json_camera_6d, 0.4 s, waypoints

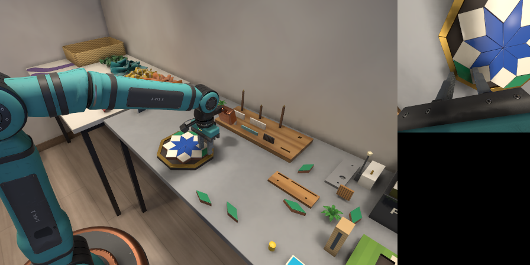R 28 64 917, 5 80 59, -66 -42 62, 39. Base. Camera 637, -5 -80 -59
{"arm": {"position": [0.028, 0.064, 0.917], "rotation": [-0.747, 0.423, -0.513, -0.663, -0.418, 0.621], "gripper": 0.039}, "base": [0.000, 0.000, 0.000]}

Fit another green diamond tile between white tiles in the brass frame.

{"arm": {"position": [0.164, 0.071, 0.879], "rotation": [-0.731, 0.431, -0.529, -0.681, -0.408, 0.609], "gripper": 0.039}, "base": [0.000, 0.000, 0.000]}
